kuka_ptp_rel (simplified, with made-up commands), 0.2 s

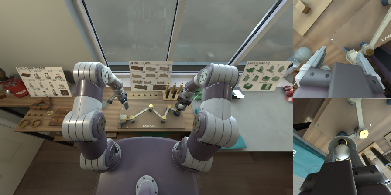R joints 14 19 36 96 0 29 -157, 415 -276 150, 0 0 -100, 59 81 0, 43. L joints 0 23 30 96 0 30 -50, 438 188 150, 0 0 -100, -77 -64 0, 94. Torso joints 787. Base. Head 0 54. Camera 16 0 823, 58 0 -81, 0 -100 0

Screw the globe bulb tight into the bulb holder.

R: PTP_REL {A1 0.04, A2 -0.30, A3 0.18, A4 0.29, A5 0.09, A6 -0.54, A7 1.80}
R: GRIP(37.3)
